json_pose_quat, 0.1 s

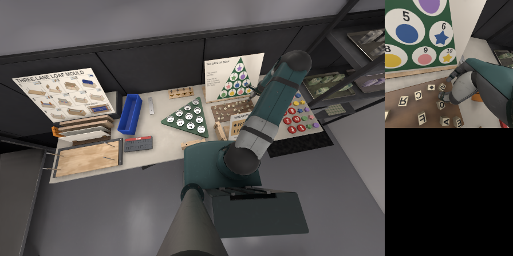R 556 -299 52, -15 22 -96, 73 -63 -26, 20, tips 15 23 124, 16 71 125, 6 44 74. Base. Head -3 68. Camera -3 170 893, 37 -2 -93, -5 -100 0
{"arm": {"position": [0.556, -0.299, 0.052], "rotation": [0.132, -0.903, -0.409, 0.025], "gripper": 0.020, "thumb": [0.015, 0.023, 0.124], "index": [0.016, 0.071, 0.125], "middle": [0.006, 0.044, 0.074]}, "base": [0.000, 0.000, 0.000], "head": [-0.046, 1.187]}

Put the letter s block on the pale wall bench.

{"arm": {"position": [0.556, -0.299, 0.049], "rotation": [0.132, -0.902, -0.411, 0.026], "gripper": 0.019, "thumb": [0.015, 0.025, 0.124], "index": [0.016, 0.070, 0.125]}}
